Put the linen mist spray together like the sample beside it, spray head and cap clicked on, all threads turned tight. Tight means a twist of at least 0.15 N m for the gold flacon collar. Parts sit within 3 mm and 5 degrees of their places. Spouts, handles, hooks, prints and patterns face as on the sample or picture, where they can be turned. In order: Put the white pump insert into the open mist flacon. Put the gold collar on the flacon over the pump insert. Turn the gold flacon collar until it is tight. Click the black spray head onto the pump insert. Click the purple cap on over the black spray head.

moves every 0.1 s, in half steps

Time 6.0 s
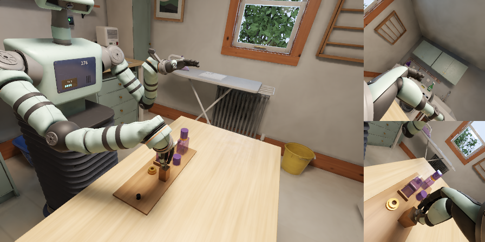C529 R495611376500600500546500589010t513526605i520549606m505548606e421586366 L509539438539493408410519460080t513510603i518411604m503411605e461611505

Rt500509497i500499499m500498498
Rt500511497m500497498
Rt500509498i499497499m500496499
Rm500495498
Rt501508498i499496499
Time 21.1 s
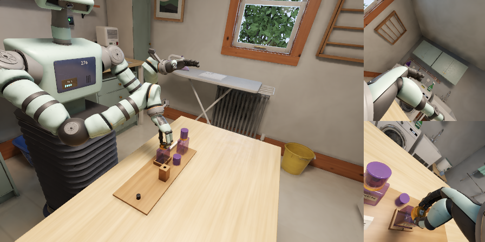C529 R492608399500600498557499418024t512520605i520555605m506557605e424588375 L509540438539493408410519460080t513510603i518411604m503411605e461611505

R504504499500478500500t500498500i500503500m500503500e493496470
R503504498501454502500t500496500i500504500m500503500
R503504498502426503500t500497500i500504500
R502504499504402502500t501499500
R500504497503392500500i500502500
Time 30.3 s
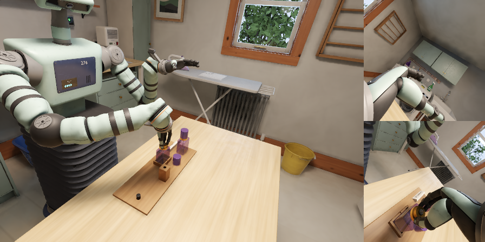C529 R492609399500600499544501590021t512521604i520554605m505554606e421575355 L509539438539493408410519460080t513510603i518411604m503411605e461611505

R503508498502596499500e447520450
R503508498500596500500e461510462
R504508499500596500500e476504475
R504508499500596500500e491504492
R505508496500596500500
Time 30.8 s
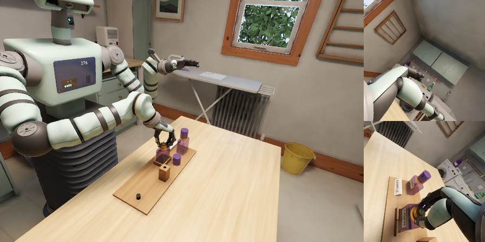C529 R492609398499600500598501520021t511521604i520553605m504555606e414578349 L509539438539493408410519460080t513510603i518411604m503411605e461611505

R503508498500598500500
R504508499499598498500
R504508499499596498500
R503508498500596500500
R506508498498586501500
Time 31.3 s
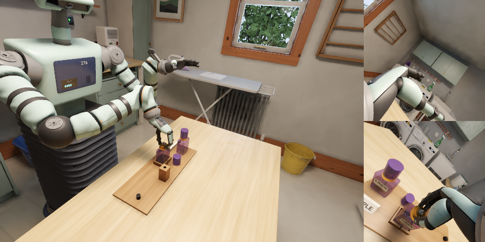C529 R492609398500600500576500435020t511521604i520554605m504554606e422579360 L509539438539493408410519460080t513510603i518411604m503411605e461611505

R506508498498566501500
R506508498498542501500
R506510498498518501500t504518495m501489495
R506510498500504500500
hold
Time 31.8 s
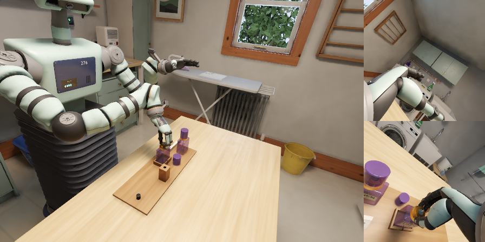C529 R492609398500600499557499418021t512521604i520553605m506555606e426579367 L508539438539493408410519460080t513510603i518411604m503411605e461611505

hold
R507508500t502510498i499496499m500494498
R507506500t499500500i499500500m499500500
Rt500499500i500501500m500501500
R506504498500496500500t500498500i500502500m500502500
R506504498500478500500t501498500i500502500m500503500
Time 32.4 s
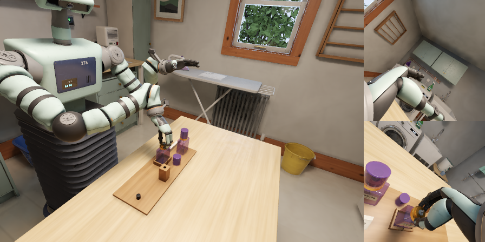C529 R492608398500600499558499419024t511519605i520555605m505555606e426579367 L509540438539493408410519460080t513510603i518411604m503411605e461611505

R503504498501454502500t501498500i500503500m500504500
R503504498501426502500t501496500i500505500m500506500
R503504498501404502500t501498500m500504500
R503504498501394502500t501500500
R502504499503392500500
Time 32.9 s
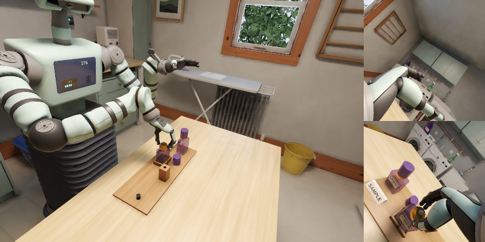C529 R492608398499600499598501478032t512516605i520560605m505561606e418579354 L509539438539493408410519460080t513510603i518411604m503411605e461611505

R502504499503392500500i500501500
R504504499503392500500
R504502499503392500500
R504502499501392502500
R504502499501392502500
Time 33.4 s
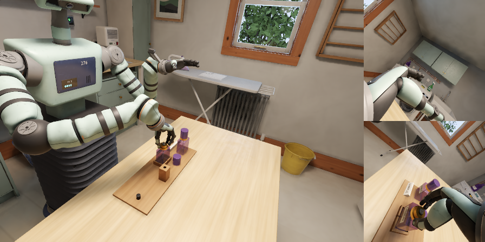C529 R492609399499600499569501572032t513517605i520561605m505561606e416577350 L509539438539493408410519460080t513510603i518411604m503411605e461611505

R504502499501392502500
R504504499503392500500
R506502498502398499500
R509502498500416500500
R510504497498440501500
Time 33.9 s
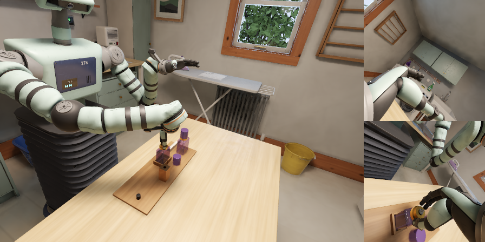C529 R492608399500600500488500599032t513517605i520561605m505561606e431568367 L509540438539493408410519460080t513510603i518411604m503411605e461611505

R510504497497468500500
hold
hold
R509504496500500500500
hold
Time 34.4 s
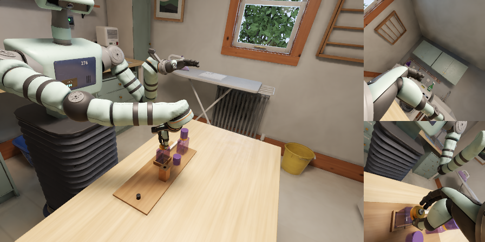C529 R492608399500600500467501594032t513517605i520561605m505561606e434565373 L509539438539493408410519460080t513510603i518411604m503411605e461611505

Rt500503500i500498500m500496499
R510506497500496500500t500506500i500495500m500494499
R510506497500490500500
R510506497500492500500t500502500i500495500m500495500
Rt500499500i500495500m500498500
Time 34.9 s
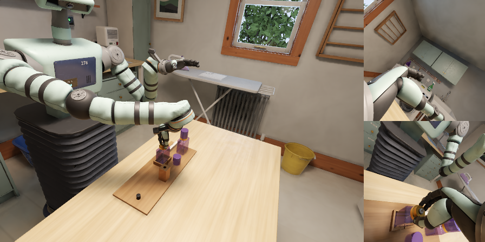C529 R492609399500600500463500593024t513521605i520557605m505556605e435564375 L509539438539493408410519460080t513510603i518411604m503411605e461611505

Ri500495500m500501500
hold
Rt501510498i499497499m500497499
R511504494500504500500t502517496i498494498m500493498
R509506496500520500500t502522494i498491497m500490497
R508506497501540502500t502520494
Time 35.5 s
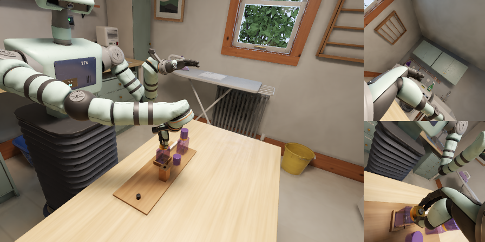C529 R492609399500600499469501595021t512522605i520554605m505555605e433565372 L509540438539493408410519460080t513510603i518411604m503411605e461611505

R505508496501566502500i499490497m499490496
R505508496500586500500
R502508496500594500500
R503510498500596500500e433536428
R505510496500598500500e442524443
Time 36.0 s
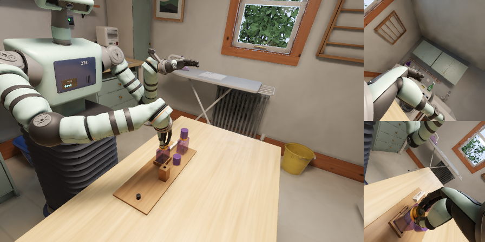C529 R492609399499600499544501590020t510522604i520554605m505555605e420575353 L509539438539493408410519460080t513510603i518411604m503411605e461611505

R505510496502596499500t505520494i498491497e453510455
R503510498502596499500e467504467
R503510498500596500500e482502483
R503510498500596500500e499502498
R503510498500596500500e512502513
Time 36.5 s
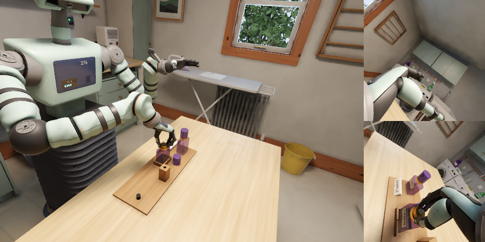C529 R492609398499600500598501520020t511522604i520554605m504555605e414577348 L509539438539493408410519460080t513510603i518411604m503411605e461611505

R504508499500596500500e525502529
R504508499498598501500
R503510498498598501500
R504510499497594500500
R504508499497576500500
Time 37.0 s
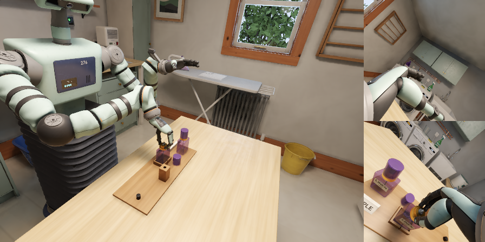C529 R492609398500600500576500435020t512522605i520554605m504555605e423577361 L509539438539493408410519460080t513510603i518411604m503411605e461611505

R506508498498554501500
R506508498500530500500
R506508498500510500500
R506510498
hold
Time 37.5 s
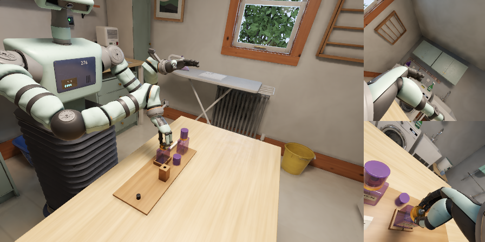C529 R492609398500600499557499418020t511522604i520554605m504555605e427577366 L508539438539493408410519460080t513510603i518411604m503411605e461611505

Rt504515496i499493498m500492497
R506508498t501505499i500498499m500497499
R506506498t500499500i500501500m500501500
Rt500499500i500501500m500502500
R504504499501496502500t500498500i500502500m500503500
R504502499501478502500t500498500i500502500m500503500
R503502498500454500500t501496500i500504500m500504500
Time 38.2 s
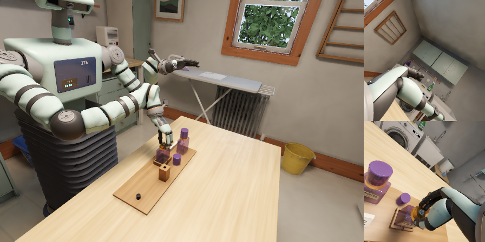C529 R492609398500600500563500422026t511519605i520556605m504558605e426577365 L509540438539493408410519460080t513510603i518411604m503411605e461611505

R503504498500426500500
R503504498501404502500t501498500i500503500
R503504498501394502500t501500500m501501500
R503504498503392500500i500501500
R503504500503392500500t501501500i500501500
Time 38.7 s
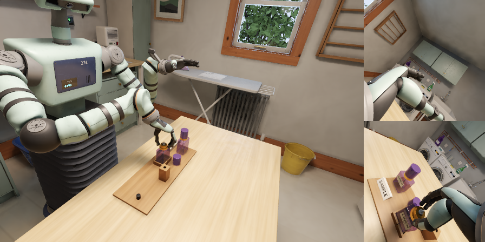C529 R492609399499600499599501488032t512517605i520560605m505561605e416577350 L509539438539493408410519460080t513510603i518411604m503411605e461611505

R504502499503392500500
R503504498501392502500
R503504498501392502500
R504502499503392500500
R504502499503392500500
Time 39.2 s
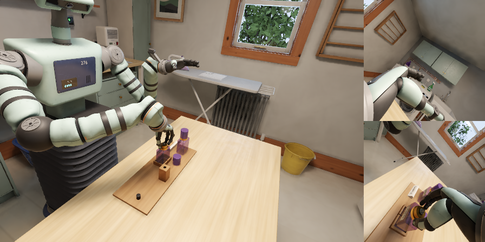C529 R492609399499600499553501585031t512517605i520561605m505561605e418575351 L509539438539493408410519460080t513510603i518411604m503411605e461611505

R506502498501392502500
R507502500500396500500
R510502500500416500500
R510504497499440498500
R509504496499468498500
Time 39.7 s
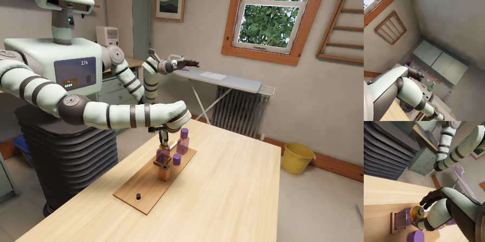C529 R492609399500600500472500596031t512517605i520561605m505561605e433565371 L509540438539493408410519460080t513510603i518411604m503411605e461611505

R508504497498490501500
R509504496498498501500
hold
R510504497
Rt500503500i500498500m500498500
